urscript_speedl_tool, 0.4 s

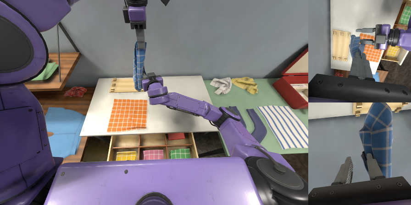R -30 403 425, -23 36 91, -97 0 -24, 36. L -51 230 420, 0 100 0, 4 0 -100, 2. Base. Camera 750, 0 85 53, 100 0 0

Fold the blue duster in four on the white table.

speedl(in_tool([0.001, 0.000, 0.001, 0.00, 0.00, 0.00]), a=5) # right
rq_move(156) # right
speedl(in_tool([0.000, 0.000, 0.000, 0.00, 0.00, 0.00]), a=5) # left
rq_move(255) # left
set_base([0.000, 0.000, 0.000])
